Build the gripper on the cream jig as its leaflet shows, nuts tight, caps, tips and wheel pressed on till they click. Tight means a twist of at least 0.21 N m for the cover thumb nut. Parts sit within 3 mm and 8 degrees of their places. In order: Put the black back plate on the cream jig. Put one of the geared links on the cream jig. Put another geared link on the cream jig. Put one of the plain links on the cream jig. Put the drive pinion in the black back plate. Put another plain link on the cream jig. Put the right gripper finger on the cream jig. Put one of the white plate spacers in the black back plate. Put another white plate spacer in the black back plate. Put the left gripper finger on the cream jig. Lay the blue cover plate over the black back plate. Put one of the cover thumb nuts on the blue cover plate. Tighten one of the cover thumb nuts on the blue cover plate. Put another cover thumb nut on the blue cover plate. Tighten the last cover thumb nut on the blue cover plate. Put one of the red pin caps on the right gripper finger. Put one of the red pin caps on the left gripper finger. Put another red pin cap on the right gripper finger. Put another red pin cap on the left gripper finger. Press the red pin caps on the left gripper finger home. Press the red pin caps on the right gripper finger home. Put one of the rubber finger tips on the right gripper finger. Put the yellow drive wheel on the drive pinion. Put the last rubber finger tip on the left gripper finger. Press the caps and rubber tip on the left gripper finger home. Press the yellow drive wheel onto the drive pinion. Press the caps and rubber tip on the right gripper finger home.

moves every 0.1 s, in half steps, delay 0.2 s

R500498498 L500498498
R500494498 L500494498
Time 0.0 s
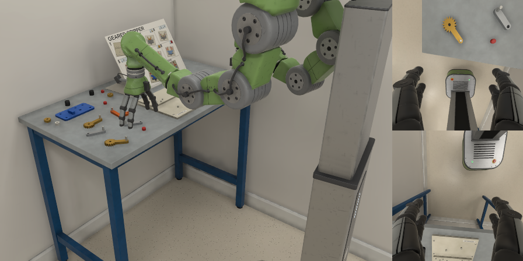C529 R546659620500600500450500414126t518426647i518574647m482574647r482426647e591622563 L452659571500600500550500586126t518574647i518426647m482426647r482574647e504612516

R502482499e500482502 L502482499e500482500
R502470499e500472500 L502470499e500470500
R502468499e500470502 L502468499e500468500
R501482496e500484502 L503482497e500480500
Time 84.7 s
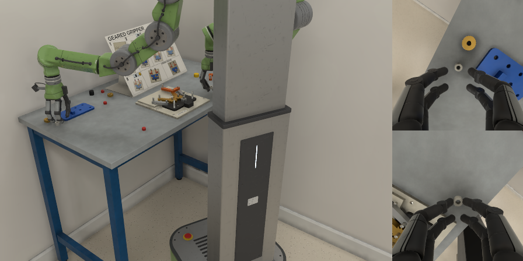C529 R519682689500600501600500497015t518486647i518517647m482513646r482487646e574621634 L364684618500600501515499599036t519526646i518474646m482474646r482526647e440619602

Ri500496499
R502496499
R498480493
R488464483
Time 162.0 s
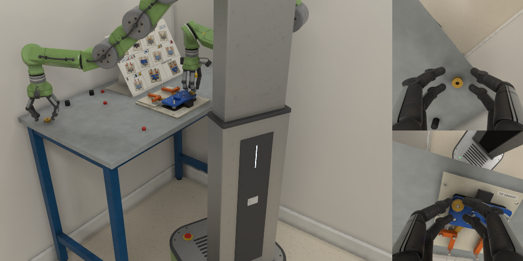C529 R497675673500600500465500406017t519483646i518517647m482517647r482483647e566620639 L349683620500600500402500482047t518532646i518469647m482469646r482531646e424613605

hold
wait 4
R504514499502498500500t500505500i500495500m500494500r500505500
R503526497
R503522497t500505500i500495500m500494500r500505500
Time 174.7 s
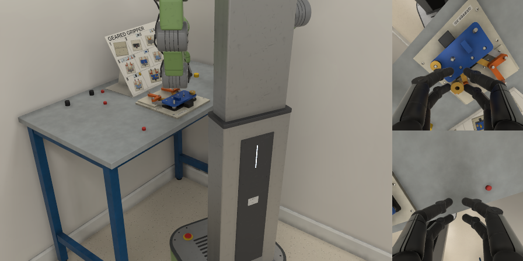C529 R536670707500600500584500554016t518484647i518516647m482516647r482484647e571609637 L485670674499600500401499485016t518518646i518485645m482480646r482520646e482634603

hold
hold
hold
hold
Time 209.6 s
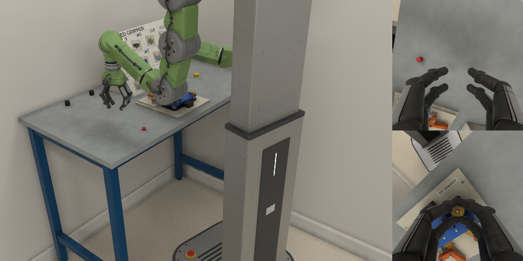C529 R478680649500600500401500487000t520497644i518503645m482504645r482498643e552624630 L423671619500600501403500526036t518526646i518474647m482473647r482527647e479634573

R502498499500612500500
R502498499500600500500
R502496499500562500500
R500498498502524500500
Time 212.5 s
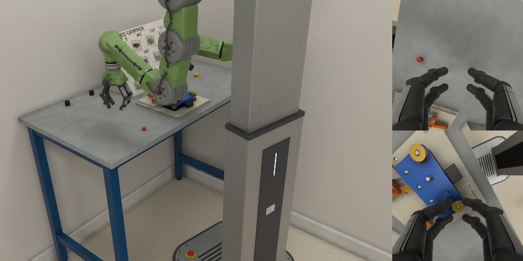C529 R478676649500600501542501409017t519483647i518517647m482517647r482483647e553617630 L423671619500600501403500526036t518526646i518474647m482473647r482527647e479634573

R502500499500384500500
R502498500500390500500
R502498499500404500500
R502498499500440502500
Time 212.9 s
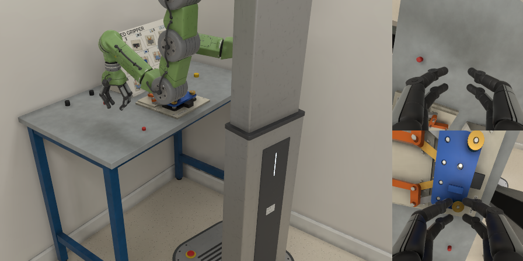C529 R478676649500600500595500469017t519483647i518517647m482517647r482483647e553614630 L423671619500600501403500526036t518526646i518474647m482473647r482527647e479634573

R502498500500476502500
hold
hold
R502514499t500504500i500497500m500497500r500503500
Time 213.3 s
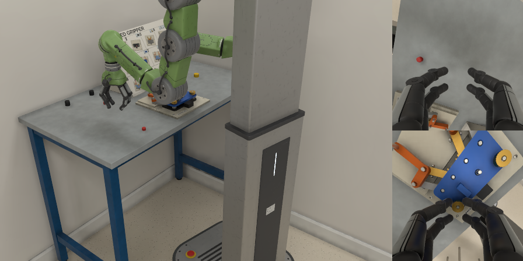C529 R478675649500600500600500505017t519483647i518517647m482517647r482483647e553612630 L423671619500600501403500526036t518526646i518474647m482473647r482527647e479634573

R505526497500500498500t500506500i500494500m500495500r500505500
R505522497t500506500m500495500r500505500
R502512499t500506500i500496500m500494500r500505500
R502506500t500506500i500501501m500494500r500505500
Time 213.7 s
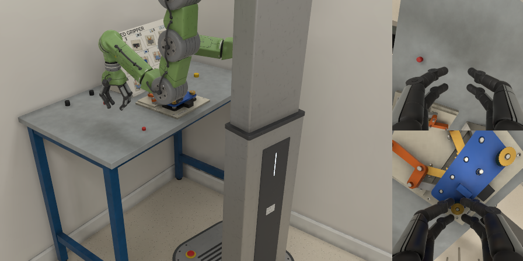C529 R478679649501600500600499505007t519488647i518511646m482514647r482486647e553613630 L423671619500600501403500526036t518526646i518474647m482473647r482527647e479634573

R504504501500508502500t500506500m500494500r500505500
R504504501500540502500m500494500r500505500
R504504501500576500500t500506497i500495498m500492497r500507497e500506500
R504502499500602500500t500516491i500481491m500478488r500520489
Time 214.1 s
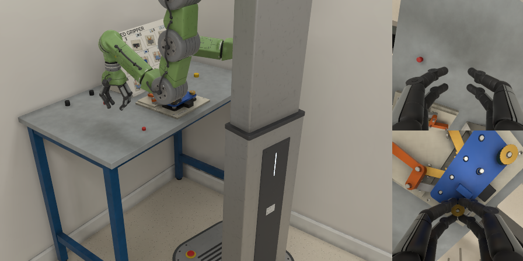C529 R478679649500600500600500500000t519493648i518509646m482508648r482491647e553614630 L423671619500600501403500526036t518526646i518474647m482473647r482527647e479634573

R504502499500612500500t499525484i500468480m500466476r500532478
R504500501500616500500t499527482i500465476m500463472r500536474
R502498500500616500500t499524484m500465474r500535475
R502498500502618500500i500468478m500467476r500533477
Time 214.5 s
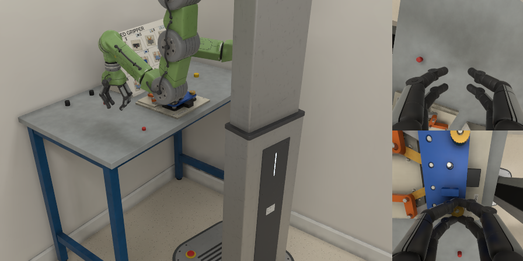C529 R478680649500600500575500434000t519498645i518505644m482505646r482495645e553616629 L423671619500600501403500526036t518526646i518474647m482473647r482527647e479634573

R502498500502618500500
R502498500500616502500
R502498500500616502500
R504498501500616500500e500506500
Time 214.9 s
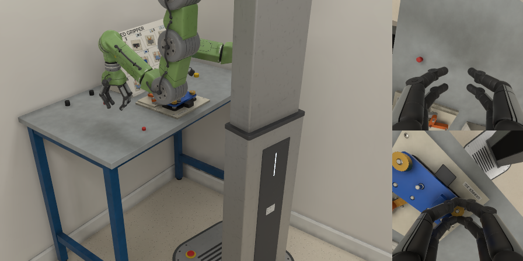C529 R478680649501600501502501400000t520499645i518504644m482502644r482496645e553619629 L423671619500600501403500526036t518526646i518474647m482473647r482527647e479634573

R504498501500618500500i500468478
R504498501500616500500r500534475
R504498501500616500500
R504498499500618500500
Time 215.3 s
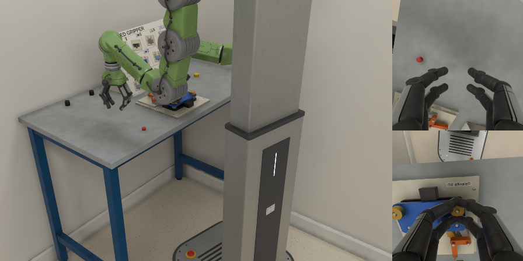C529 R478680649500600500428500431000t520498645i518504644m482503644r482496645e553621630 L423671619500600501403500526036t518526646i518474647m482473647r482527647e479634573

R504498499502618500500
R506500499500618500500
R506500499500616502500i500470479
R504500499500612500500r500531477
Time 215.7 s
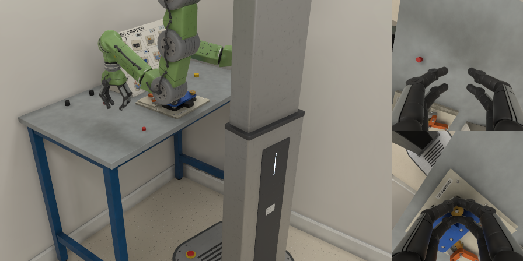C529 R478680649501600501400501506000t520497646i518502643m482503645r482498645e552623630 L423671619500600501403500526036t518526646i518474647m482473647r482527647e479634573

R504500499500600500500
R504500499500562500500m500463474
R504500499500526500500i500471480
Rt498528482r500527480
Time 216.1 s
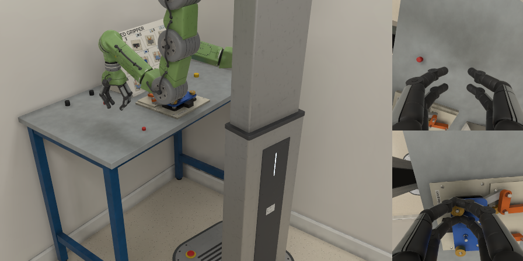C529 R478680649500600500429500570000t520495647i518502643m482507647r482500643e552625630 L423671619500600501403500526036t518526646i518474647m482473647r482527647e479634573

hold
Rt498528482i500472481m500463474
R505502497t498520487i500480488m500473482r500518487
Rt498503496i500499499m500493495r500499499
R505500497t499491499i500513503m500509500r500485503
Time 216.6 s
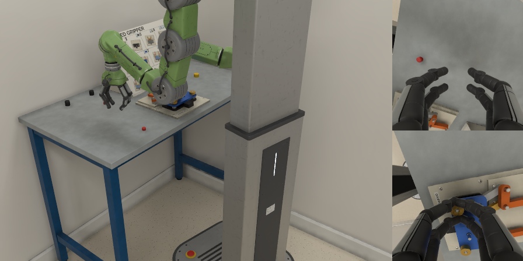C529 R478679649500600500433500574000t520494647i518502643m482506646r482501643e552626630 L423671619500600501403500526036t518526646i518474647m482473647r482527647e479634573

R505498497t499491500i500515504m500510501r500483504
R504492499i500517505m500511502r500481505 L502498499
R505486497500494500500i500512503m500506501r500483504
R502480499500462500500i500503501m500502501r500495501
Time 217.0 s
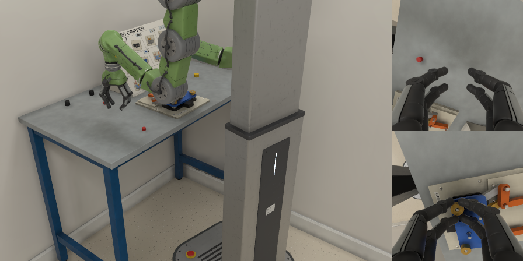C529 R478679649500600500433500574011t519485646i518512645m482513646r482490645e552626630 L423671619500600501403500526036t518526646i518474647m482473647r482527647e479634573

R500484500500426500500i500499500r500501500e498482500 Le500502502
R500490500500402500500e498482501
R502496499500390500500e500484500 Le500502500
R502498499500388500500
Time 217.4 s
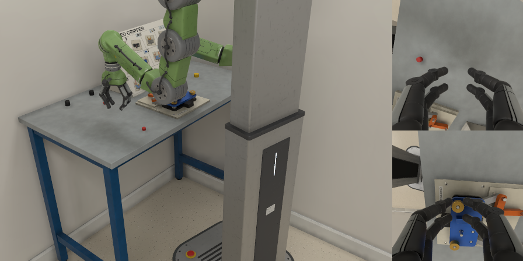C529 R478676649500600500412500547018t519483647i518518647m482517647r482482647e552624630 L423671619500600501403500526036t518526646i518474647m482473647r482527647e479634573

R502500499500388500500
R502498500500388500500
R502500500500386498500
R502498500500388500500
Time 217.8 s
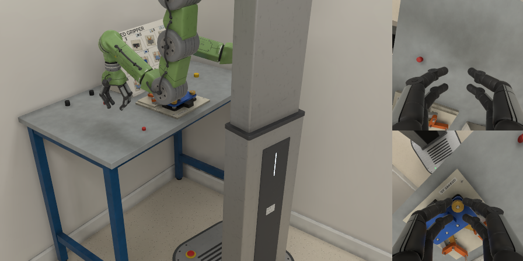C529 R478676649500600500405500470018t519483647i518517647m482517647r482483647e553621630 L423671619500600501403500526036t518526646i518474647m482473647r482527647e479634573

R502498499500388500500
R502500499500394500500
R502500499500406500500e498482500 Le500502500
R502500499500442500500
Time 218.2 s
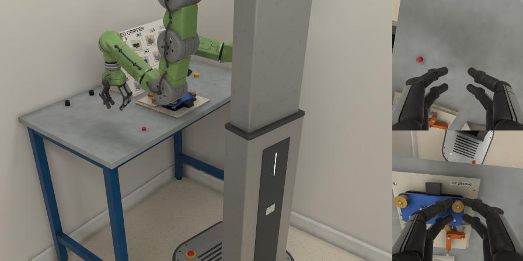C529 R478676649500600500456500410018t519483647i518517647m482517647r482483647e553619630 L423671619500600501403500526036t518526646i518474647m482473647r482527647e479634573

R502498500500476500500
hold
hold
R502512499t499503500i500497500m500496500r500503500
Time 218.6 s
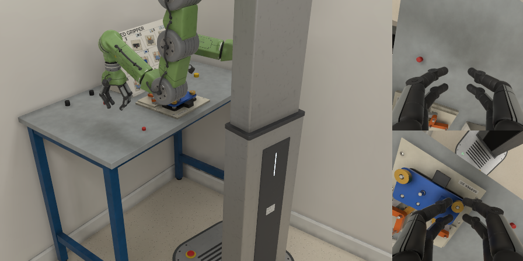C529 R478676649500600500490500401018t519483647i518517647m482517647r482483647e553616630 L423671619500600501403500526036t518526646i518474647m482473647r482527647e479634573

R502524499500502502500t499505500i500495500m500494500r500505500
R502522499t500505500i500495500m500494500r500506500
R502512499t500505500i500495500m500494500r500506500
Rt500505500i500495500m500494500r500506500
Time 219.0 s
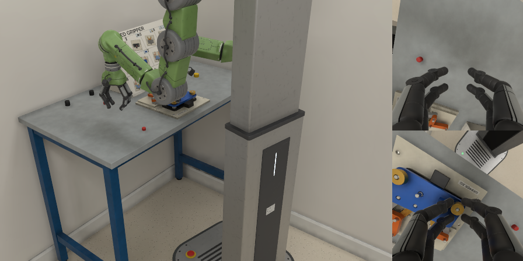C529 R478679649500600500489500401011t518487647i518514647m482513647r482486647e553617630 L423671619500600501403500526036t518526646i518474647m482473647r482527647e479634573

R502500499502506500500t500505500i500495500m500499500r500501500
R502500499500538500500t500506500i500494500m500500499
R502500499500574500500t500505497i500492496m500490495r500510496
R502498500500598502500t500514492i500479488m500475487r500524488
